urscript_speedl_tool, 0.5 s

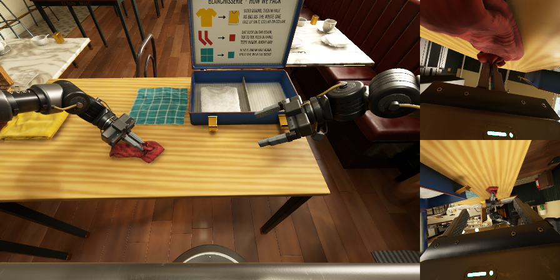R 149 392 350, -85 53 6, -7 0 -100, 100. L -239 516 373, 78 50 -38, 43 0 90, 6. Base. Head 0 52. Camera 559, 0 79 61, 100 0 0

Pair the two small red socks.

speedl(in_tool([0.000, 0.000, 0.000, 0.00, 0.00, 0.00]), a=5) # right
rq_move(23) # right
speedl(in_tool([0.015, -0.001, -0.026, 0.00, 0.00, 0.00]), a=5) # left
rq_move(206) # left
set_base([0.000, 0.000, 0.000])
set_head([0.00, 0.00])
